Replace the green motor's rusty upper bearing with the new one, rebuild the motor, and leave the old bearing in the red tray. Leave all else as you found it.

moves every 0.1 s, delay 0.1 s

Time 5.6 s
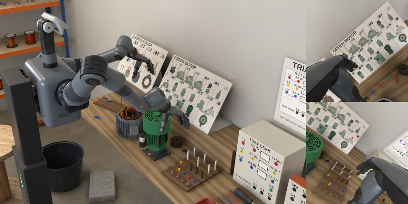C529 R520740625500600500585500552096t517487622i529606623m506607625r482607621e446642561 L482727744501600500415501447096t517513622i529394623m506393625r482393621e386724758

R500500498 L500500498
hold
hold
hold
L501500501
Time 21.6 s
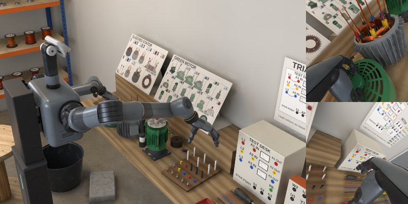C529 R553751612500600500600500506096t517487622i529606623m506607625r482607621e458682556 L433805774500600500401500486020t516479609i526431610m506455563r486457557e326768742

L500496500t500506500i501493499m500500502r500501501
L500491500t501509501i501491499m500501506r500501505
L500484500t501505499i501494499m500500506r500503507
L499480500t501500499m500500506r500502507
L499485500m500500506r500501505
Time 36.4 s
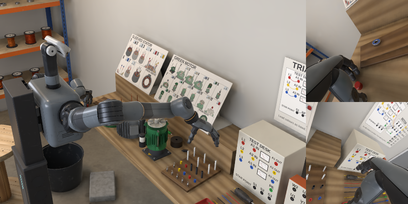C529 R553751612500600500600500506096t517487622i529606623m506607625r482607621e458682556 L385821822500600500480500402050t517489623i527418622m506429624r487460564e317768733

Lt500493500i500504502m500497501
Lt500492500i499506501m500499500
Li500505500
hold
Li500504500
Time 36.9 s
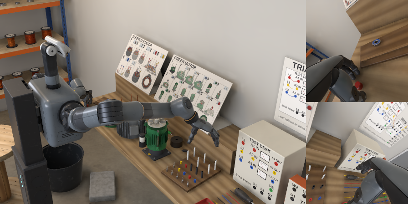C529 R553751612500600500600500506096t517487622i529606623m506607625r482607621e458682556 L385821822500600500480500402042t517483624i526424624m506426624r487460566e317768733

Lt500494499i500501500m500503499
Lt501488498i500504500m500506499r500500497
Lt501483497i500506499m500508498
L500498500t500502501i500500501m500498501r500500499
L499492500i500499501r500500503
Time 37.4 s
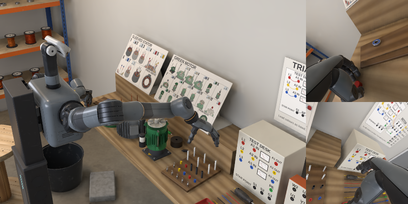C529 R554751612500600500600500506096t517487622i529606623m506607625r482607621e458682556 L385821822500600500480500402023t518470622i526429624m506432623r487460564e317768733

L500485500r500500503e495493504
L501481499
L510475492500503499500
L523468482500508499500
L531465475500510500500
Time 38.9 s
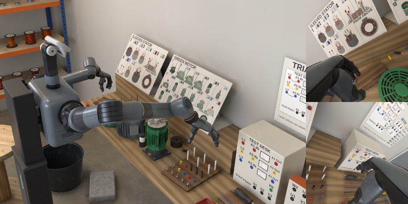C529 R554751612500600500600500506096t517487622i529606623m506607625r482607621e458682556 L425771790499600501438500421036t517480624i526426625m506427624r487460567e327757752

L533465473499511499500
L534469471500511500500
L534473469500512500500
L535480465499512500500
L536487462499511500500
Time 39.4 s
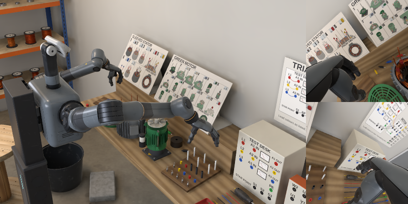C529 R554751612500600500600500506096t517487622i529606623m506607625r482607621e458682556 L443756774499600500423500436037t517480624i526426625m506427624r487460567e344751761

L536493460500511499500
L536497459500511499500
L535500458500511499500
L535500459499511500500
L536500458499511500500
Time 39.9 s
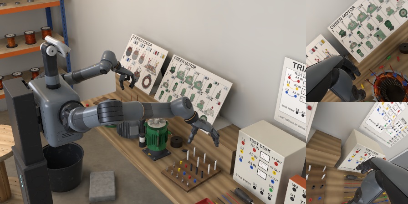C529 R554751612500600500600500506096t517487622i529606623m506607625r482607621e458682556 L460754754500600501413500451037t517480624i526426625m506427624r487460567e360750763

L536500458500511499500
L534500459500511499500
L534500458499511499500e537496491
L533502457499511499500
L531503456500511500500
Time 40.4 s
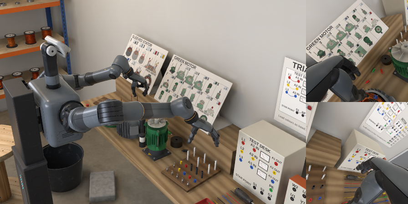C529 R554751612500600500600500506096t517487622i529606623m506607625r482607621e458683556 L481754729500600500404500472037t517480624i526426625m506427624r487460567e386749758

L529505455500511500500
L527506453500511499500
L525507453499511499500
L524508453499511499500
L524508453500510499500
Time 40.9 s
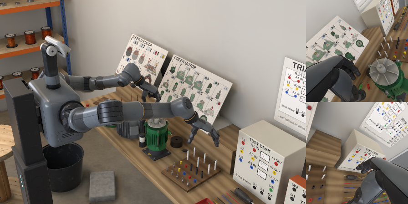C529 R554751612500600500600500506096t517487622i529606623m506607625r482607621e458683556 L496758704499600500400499493037t517480624i526426625m506427624r487460567e403748748

L524508453500510499500
L517506467500508499500
L507503486
L501500499
hold
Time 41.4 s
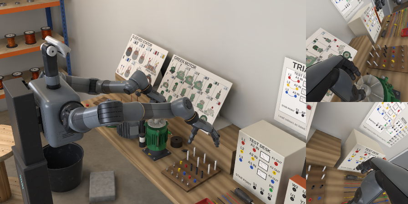C529 R554751612500600500600500506096t517487622i529606623m506607625r482607621e458683556 L503760689500600501400500503037t517480624i526426625m506427624r487460567e411747740

L499499502499500500500
hold
L500502500
L499509500
L499514501
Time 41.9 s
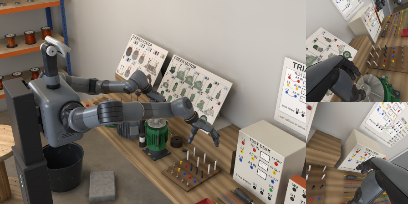C529 R554751612500600500600500506096t517487622i529606623m506607625r482607621e458683556 L503761690500600500400500503037t517480624i526426625m506427624r487460567e411747741

L499513501e496503502
L499511500
L500510500
L500508500
L500504500
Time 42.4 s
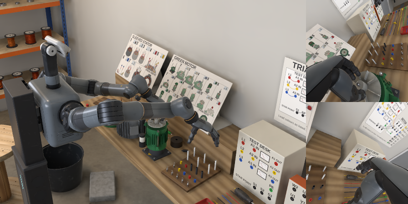C529 R554751612500600500600500506096t517487622i529606623m506607625r482607621e458682556 L503768690500600500400500503037t517480624i526426625m506427624r487460567e409750741

hold
hold
L499500500t500494500i499505500m500504500
Lt500493500i499507500m500505500
Li499507500m500505500
Lt500494499i499507499m500505500
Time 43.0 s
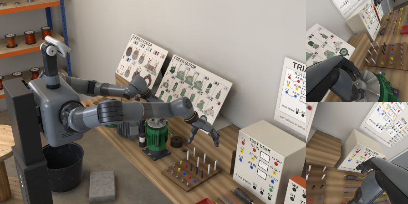C529 R554751612500600500600500506096t517487622i529606623m506607625r482607621e458682556 L503768690500600500400500503028t517475624i525432625m506431625r487460567e409750741

Lt500500499i499507499m500505500
Li499506500m500505500
Lt500501500i500501500m500505500
Li500498500m500505500
Lt500499500m500505500
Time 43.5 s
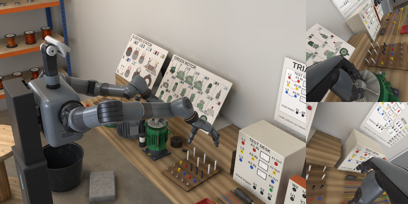C529 R554751612500600500600500506096t517487622i529606623m506607625r482607621e458682556 L503768690500600500400500503022t517476624i525438625m506438625r487460567e409750741

Lt500497500i500502500m500501500
Lt501489498i499506499m500503498r500500499
Lt501482495i499510497m500506496r500500497
L500498500t502480494i499510497m500509496
L500490500t501486497i499507498m500506498r500500497
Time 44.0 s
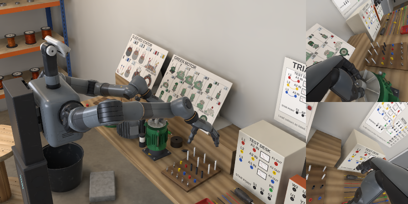C529 R554751612500600500600500506096t517487622i529606623m506607625r482607621e458682556 L503768690500600500400500503018t517473623i525439625m506439624r487460565e409750741

L500481500t501487497r500500497
L500478500m500506497r500500497
L500478501500499500500t501486496m500507496r500500497
L498478506t501483495i499508497m500508496r500500497
L494479515500497500500t502481494i499509496m500509496
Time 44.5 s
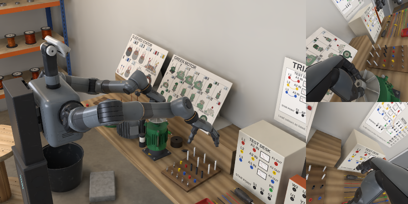C529 R554751612500600500600500506096t517487622i529606623m506607625r482607621e458682556 L503760690500600500400500503018t517473623i525439625m506439624r487460561e411746741

L487485532500493500500r500499498
L482491546500489500500t501482495i499509497r500499498
L478495551500488500500t501487497i499507499m500506498
L475496550500488500500t501485496i499508498m500507497r500499499
L472497547500489501500t501483495i499509497m500508496e468502522
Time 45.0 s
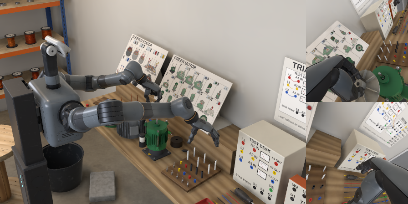C529 R554751612500600500600500506096t517487622i529606623m506607625r482607621e458682556 L494752711501600500401501486018t517473623i525439625m506439624r487459557e399747751

L469498545500489501500t502482494i499510496m500509496r500499499
L466499543500488501500r500499499
L464500542500488501500i499509497
L464500542501488501500
L464500542501488500500
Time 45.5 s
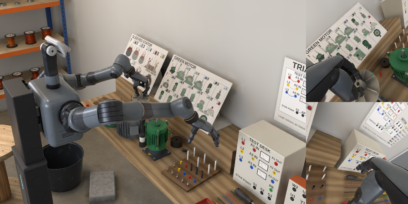C529 R554751612500600500600500506096t517487622i529606623m506607625r482607621e458682556 L476752735500600500406500465017t517473623i525439624m506440624r486457556e379749761

L465500542500489500500
L464500542500489501500
L464500542500488501500t501483496
L464500542500488501500t501487497i499507498m500506498
L465499542500488500500t501485496m500507497
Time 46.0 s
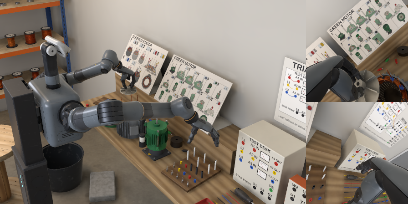C529 R554751612500600500600500506096t517487622i529606623m506607625r482607621e458682556 L457752757500600499416500446017t517473623i525439624m506440624r486457556e358750763

L465499542501489500500t501483495i499509497m500508497
L464501542501489501500t501481495m500509496
L463504542500488501500
L464511539500487501500
L465520535500487500500t502482495
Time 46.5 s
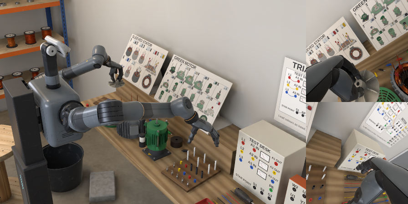C529 R554751612500600500600500506096t517487622i529606623m506607625r482607621e458682556 L438753780500600499430500429017t516473623i525439624m506439624r486457556e339751760

L468530529501487500500
L469538524501487501500
L472543519500488501500
L473546517500488500500t501486496i499508497m500507497
L474546515501488500500t501488497i499507498m500506498
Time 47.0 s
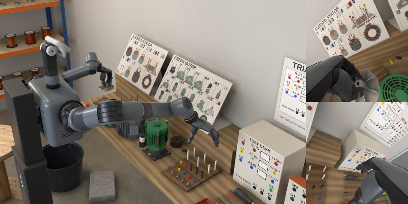C529 R553751612500600500600500506096t517487622i529606623m506607625r482607621e458682556 L421772794500600499448500414017t516473623i525439624m506439624r486457556e325758750

L474545515501488501500e481509481
L474546516500489501500
L474546516500489500500
L474546516500488500500t501487497m500507497
L475545515500489500500t502485496i499508497m500508496
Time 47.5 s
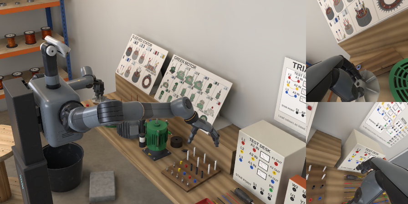C529 R553751612500600500600500506096t517487622i529606623m506607625r482607621e458682556 L408794802500600500466500406018t516473623i525439625m506439625r486457556e318762741

L480542512500491500500t502487497i499507498m500507497
L487535508501494500500t502485496i499508498m500507497e498507491
L494524503501497500500t502482495i499509497m500508497
L498514500t501486496i499507497m500506497
L500511500t501487497i500507498m500506498
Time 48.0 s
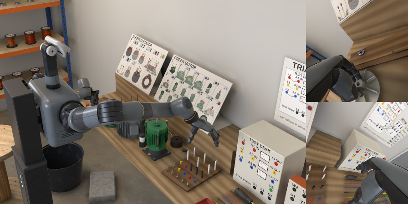C529 R553751612500600500600500506096t517487622i529606623m506607625r482607621e458683556 L399815807500600500479500402017t517473623i525439625m506440624r486457556e316767735

L500509500
L500505500
Lt501485496m500507497
Lt501483496i499508497m500508497
L500503500t501481494i499509496m500509496
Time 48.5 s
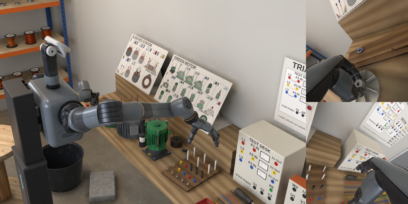C529 R553751612500600500600500506096t517487622i529606623m506607625r482607621e458683556 L399817807500600500479500402018t517473623i525439625m506439624r486457556e317768734

hold
Rm500490501r500497501 Li499509497
Rm500466493r502477499 Lt502482495
Ri500499500m500445472r505443481
Rm500450457r505440456
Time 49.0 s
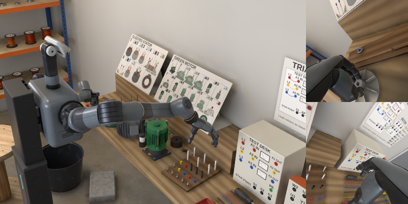C529 R553751612500600500600500506085t517487622i529606624m506572617r484579620e458683556 L399817807500600500479500402017t516473623i525439624m506439624r486457556e317768734

Rm500472462r503460450
hold
Rm500497493r500498487
Rm500499494r500500494
Lt501488497i500506498m500506497
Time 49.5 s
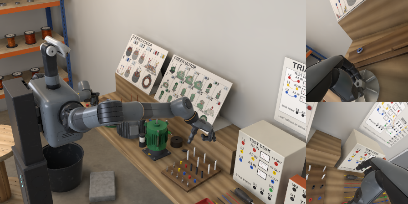C529 R553751612500600500600500506071t517487622i529605624m506544578r487540569e458683556 L399817807500600500479500402017t516473623i525439624m506439624r486457556e317768734

L499501500t500497500i500501500m500501500
L499499500t500501500i500499500m500499500
L500499500t500501500i500498500m500499500
Lt500501500i500498500m500498500
Lt500502500i500497500m500497500
L500498500t500507500i501492500m500490500r500501503
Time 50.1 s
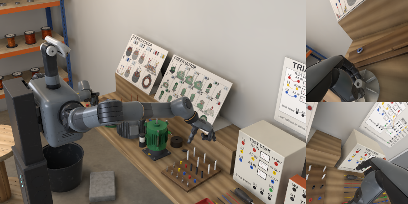C529 R553751612500600500600500506071t517487622i529605624m506544575r487540567e458683556 L399817807500600500479500402022t516475624i525436625m506437625r486457556e317768734

L500494500i501491500m500489500r500502506
L500486500t501503500m500492500r500502508
L500472500m500497500r500501506
L500460500r500500504
L500455500t500499500r500500503e497487511
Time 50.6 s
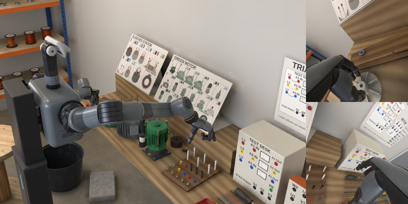C529 R554751612500600500600500506071t517487622i529605624m506544575r487540567e458683556 L399808807500600500479500402037t517480623i526427625m506427625r487460564e316766736

L500460500
L500477500
L500493500
hold
hold
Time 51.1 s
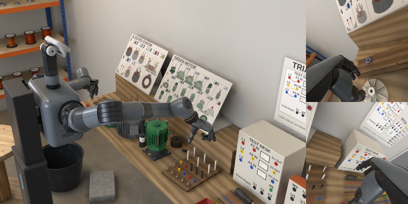C529 R553751612500600500600500506071t517487622i529605624m506544575r487540567e458683556 L399795807500600500479500402037t517480623i526427625m506427625r487460567e315762739

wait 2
R500499499
R500498498501501500500
R500498496
R499499496502501500500e498504494
R499498496503501500500e497504494
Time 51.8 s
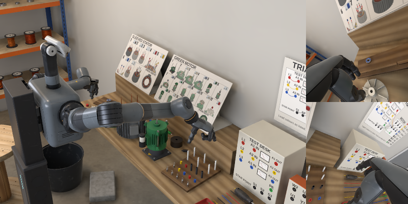C529 R553750611500600502600500504071t517487622i529605624m506544575r487540567e457684554 L399795807500600500479500402037t517480623i526427625m506427625r487460567e315762739

R499498497503502500500e497506493
R498499498503502500500e498508493
R498500501503501500500e499509493
R497501503504500501500e500510493
R496503506504500502500e502513493
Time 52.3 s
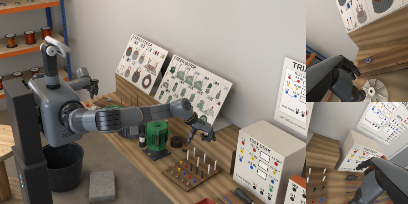C529 R552750610500600508600500502071t517487622i529605624m506544575r487540567e456688551 L399795807500600500479500402037t517480623i526427625m506427625r487460567e315762739

R496503510505500502500e504515494
R495504515505499502500e504515495
R494504520505497502500e506515497
R492505524504496502500e508515499
R491502531504495502500e511514502
